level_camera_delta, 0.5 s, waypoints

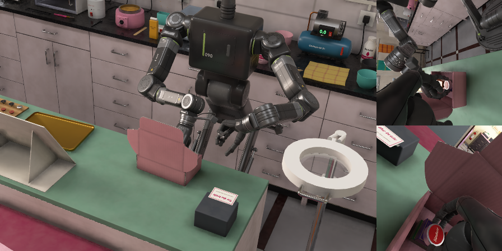R 30 1142 1518, 0 100 0, -47 0 -88, 35, tips 14 15 124, 24 65 126, 6 65 125, -11 43 56, -22 42 51. L 181 1018 1435, -50 83 -23, 35 -5 -94, 54, tips 15 -12 124, 24 -81 125, 6 -82 125, -10 -40 66, -21 -39 60. Camera 2005, 3 54 84, 100 -5 0

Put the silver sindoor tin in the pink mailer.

R500501500500500500516t501491500i500514500m500514500r500500503l501498503 L501500500500500500499t500500500i500500500m500500500r500500500l500500500
